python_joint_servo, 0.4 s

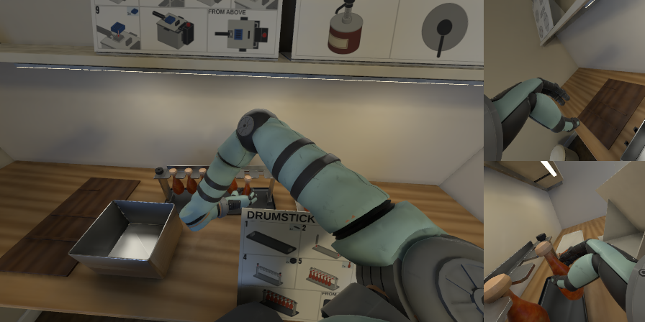R joints 105 20 -130 98 -139 135 18, 432 -241 1019, 65 -66 -38, -70 -71 6, 22, tips 13 22 104, 20 53 105, 5 58 105. L joints 127 82 -96 121 -142 114 -111, 462 276 1287, 25 2 -97, -71 -68 -20, 36, tips 13 -15 104, 20 -64 105, 5 -64 105. Torso joints 326. Base. Head -27 36. Camera 98 -38 1468, 69 -37 -62, -45 -89 2
right.servo_j([1.835, 0.356, -2.274, 1.718, -2.426, 2.364, 0.319])
right.gripper.move(0.022)
right.move_thumb(0.013, 0.022, 0.104)
right.move_index(0.020, 0.053, 0.105)
right.move_middle(0.005, 0.058, 0.105)
left.servo_j([2.209, 1.426, -1.674, 2.120, -2.487, 1.981, -1.934])
left.gripper.move(0.036)
left.move_thumb(0.013, -0.015, 0.104)
left.move_index(0.020, -0.064, 0.105)
left.move_middle(0.005, -0.064, 0.105)
torso.move(0.326)
base.move(0.000, 0.000, 0.000)
head.move(-0.470, 0.627)

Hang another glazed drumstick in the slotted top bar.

right.servo_j([1.834, 0.353, -2.325, 1.663, -2.458, 2.317, 0.288])
right.gripper.move(0.007)
right.move_thumb(0.015, 0.040, 0.098)
right.move_index(0.019, 0.045, 0.103)
right.move_middle(0.005, 0.049, 0.102)
left.move_middle(0.005, -0.063, 0.105)
